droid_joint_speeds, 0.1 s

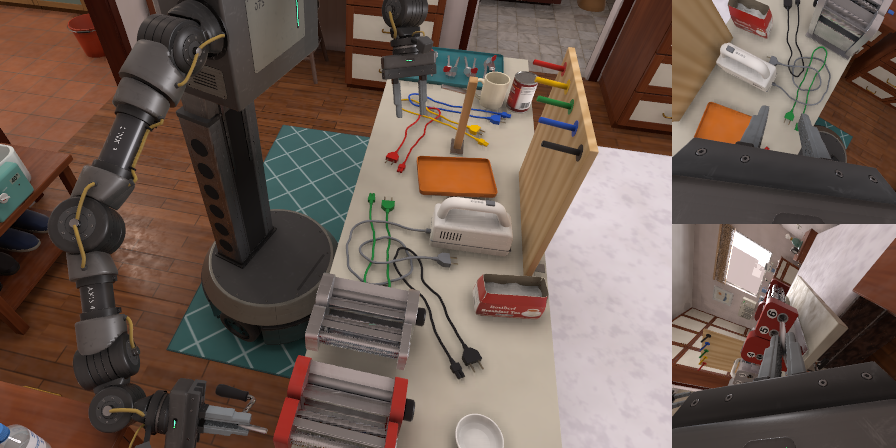R joints 4 63 -24 44 5 62 -67, 492 -691 85, 91 40 -12, 18 -62 -76, 8. L joints 114 15 -101 123 -58 -10 -37, 477 -2 290, 34 -37 -86, -82 -57 -7, 42. Torso joints 743. Camera 759 -851 888, -33 58 -74, 87 49 0

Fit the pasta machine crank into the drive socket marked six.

[0.00, 0.00, 0.00, 0.00, 0.00, 0.00, 0.00, 1.00, 0.00, 0.00, 0.00, 0.00, 0.00, 0.00, 0.00, 0.62, 0.000]
